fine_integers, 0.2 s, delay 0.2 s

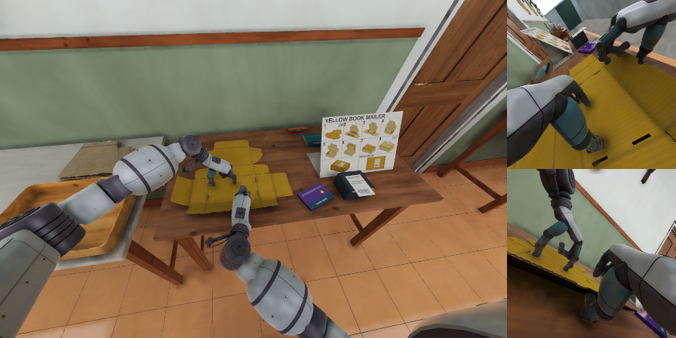R 588 -32 818, 65 -21 -73, 69 -22 68, 25, tips 25 27 133, 25 90 135, 8 54 93. L 721 56 803, 0 0 -100, 6 100 0, 54, tips 22 -7 153, 21 -108 154, 9 -54 93. Base. Head -9 47. Camera 182 -12 1460, 67 -10 -73, -15 -99 0
58843,-3182,81779,19969,14563,5750,2534,2452,2661,13290,2511,9047,13537,838,5421,9284,72134,5599,80344,-892,-31393,48,5356,2183,-723,15315,2120,-10831,15446,871,-5408,9270,0,0,0,-1503,8218

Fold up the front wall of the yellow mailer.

59199,-4092,83073,21741,15447,4254,2767,2375,2462,13256,2511,9059,13543,838,5419,9336,72219,5741,79147,-874,-31390,24,5196,1972,-957,15312,2063,-10890,15456,872,-5409,9281,-1,-1,2,-1509,8216
